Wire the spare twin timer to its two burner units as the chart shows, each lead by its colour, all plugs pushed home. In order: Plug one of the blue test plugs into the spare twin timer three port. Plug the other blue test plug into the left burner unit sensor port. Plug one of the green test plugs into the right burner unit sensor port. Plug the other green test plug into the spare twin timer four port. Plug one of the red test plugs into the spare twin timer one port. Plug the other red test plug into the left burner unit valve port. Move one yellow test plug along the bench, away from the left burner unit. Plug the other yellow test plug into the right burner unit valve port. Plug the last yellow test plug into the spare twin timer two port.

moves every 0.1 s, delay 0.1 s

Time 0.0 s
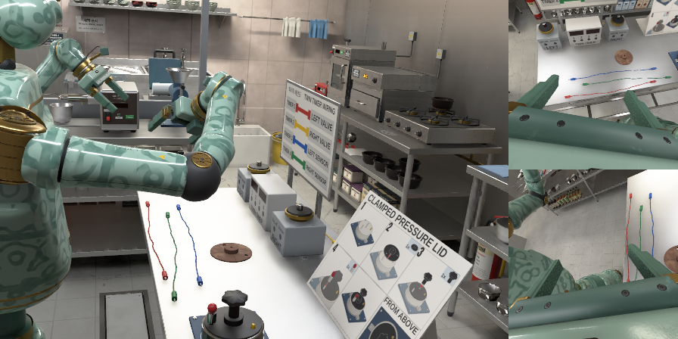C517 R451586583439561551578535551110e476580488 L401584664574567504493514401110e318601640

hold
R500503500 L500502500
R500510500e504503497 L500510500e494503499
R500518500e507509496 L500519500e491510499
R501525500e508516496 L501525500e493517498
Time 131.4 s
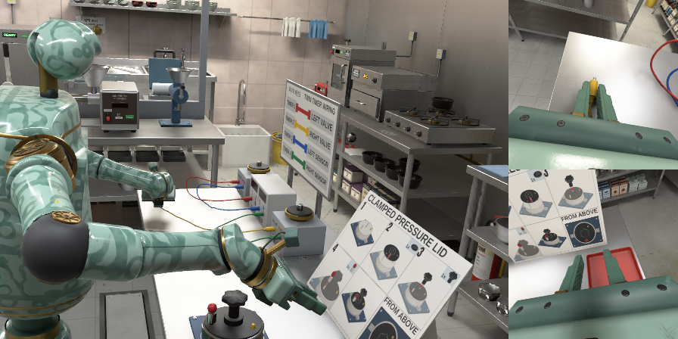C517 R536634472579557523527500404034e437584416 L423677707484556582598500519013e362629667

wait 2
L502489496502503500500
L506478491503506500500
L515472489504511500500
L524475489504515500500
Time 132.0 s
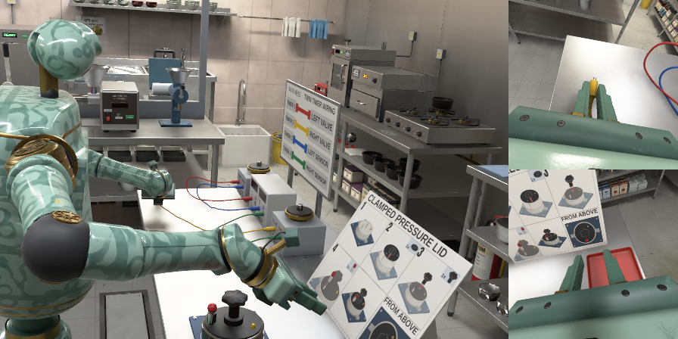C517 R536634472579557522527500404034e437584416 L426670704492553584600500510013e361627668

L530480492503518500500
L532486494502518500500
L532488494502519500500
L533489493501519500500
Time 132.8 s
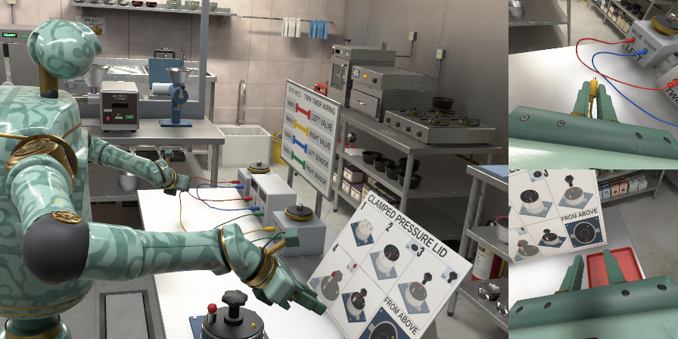C517 R536634472579557522527500404034e437584416 L451660698533548581592500462013e366618674

L532495493500520500500
L532496492499519500500
L532498491499519500500
L532499491499519500500
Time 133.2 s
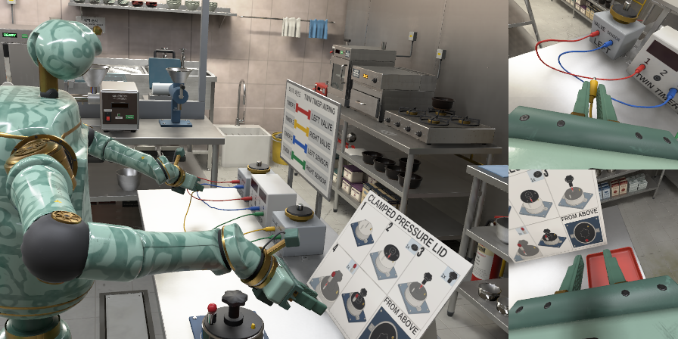C517 R536634472579557522527500404034e437584416 L465658694553549569579501438013e368615676

L532501491499520500500
L532502491498520501500
L531502491498519501500
L531503491499519501500
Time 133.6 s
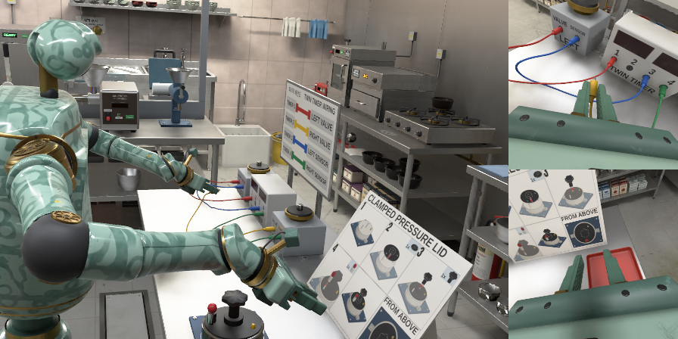C517 R536634472579557522527500404034e437584416 L478659690569551551559500419013e372614676

L532505492499519501500
L534507493498518502500
L534510497499515502500
L533512500499512502500
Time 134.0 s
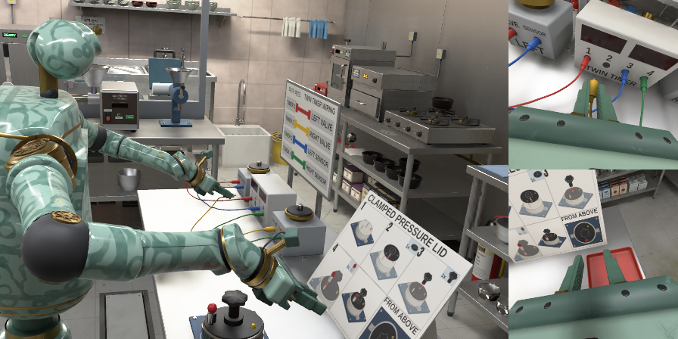C517 R536634472579557522527500404034e437584416 L492661687578554531537500407013e380615676

L526512502499508502500
L518509503499504501500
L509506503
L503502501
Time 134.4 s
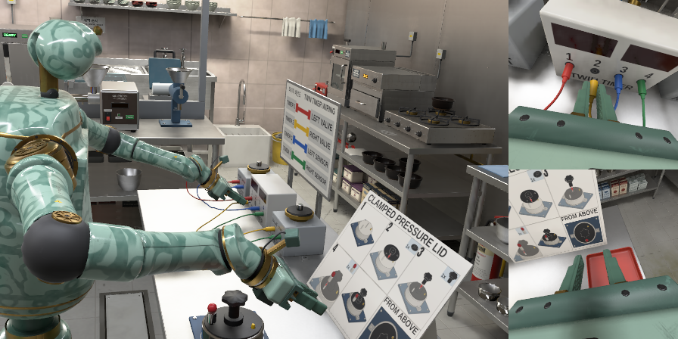C517 R536634472579557522527500404034e437584416 L502666687580556522527500404013e388616674

hold
hold
L503500501
L507500503
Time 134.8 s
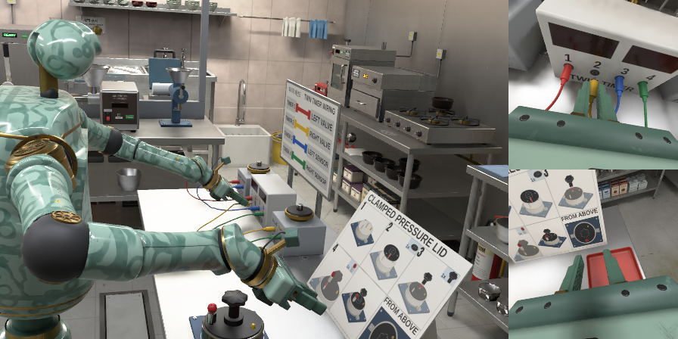C517 R536634472579557523527500404034e437584416 L503666688580556523527500404013e389616674

L508500503
L506500502
L506499503
L509499503500500500500
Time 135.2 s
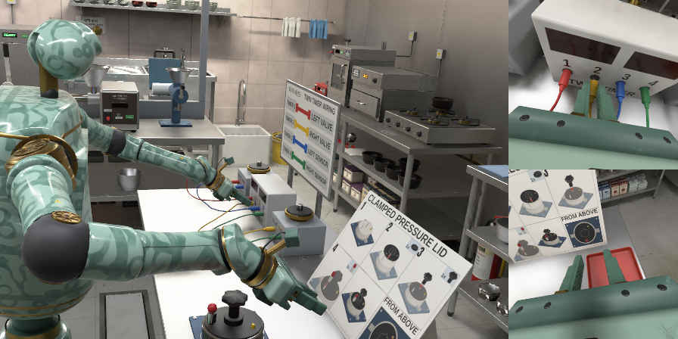C517 R536634472579557523527500404034e437584416 L505667689580556523527500404013e392616673

L510499503
L510499503
L509499504
hold
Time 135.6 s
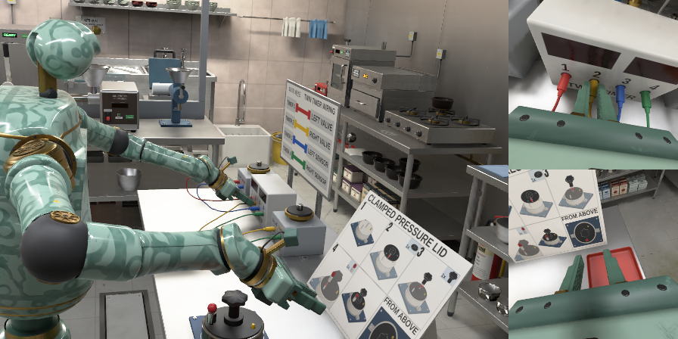C517 R535634472579557523527500404034e438584416 L507667689579557522527500404013e394616672

hold
L506499502
L505499502
L502499501
L499499500
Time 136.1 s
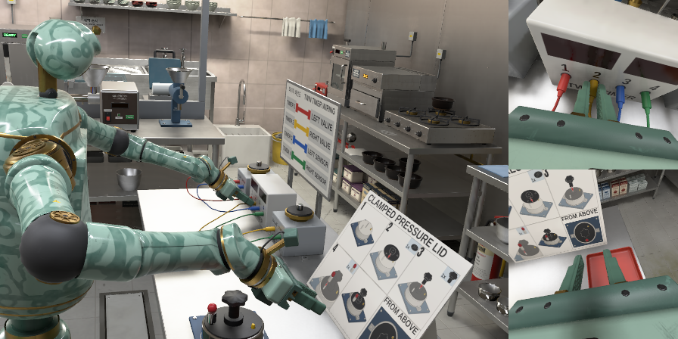C517 R536634472579557522527500404034e437584416 L507667689579557523527500404013e394616672

L498499499
hold
L499499499
hold
L499499499500500500521
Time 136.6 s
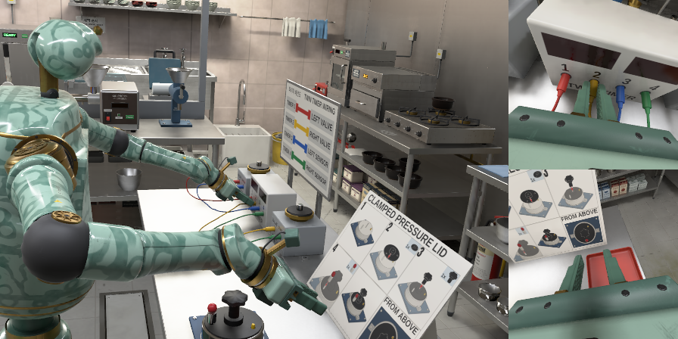C517 R536634472579557522527500404034e437584416 L507667689580556523528500404013e394616673

hold
hold
hold
hold
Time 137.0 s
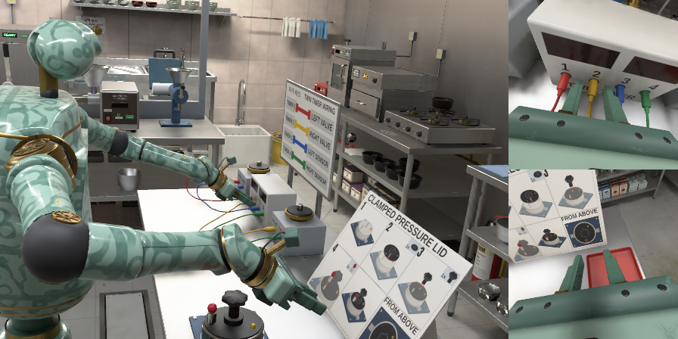C517 R536634472579557522527500404034e437584416 L507667689580556523528500404034e393616673

hold
L493491498
L487481496
L481472494
L477467493
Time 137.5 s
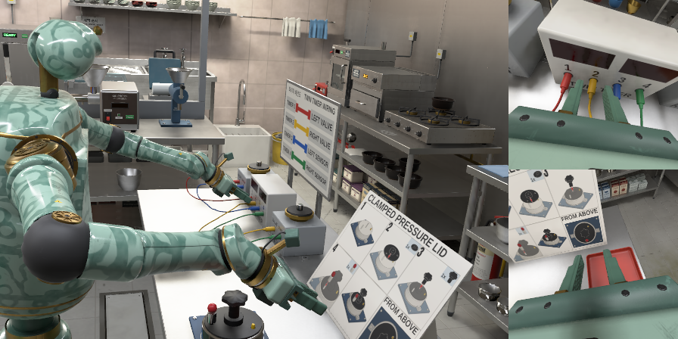C517 R536634473579557523527500404034e437584416 L502660688580556523528500404034e388612675

L474463492
L473461491
L475464492
L478469493
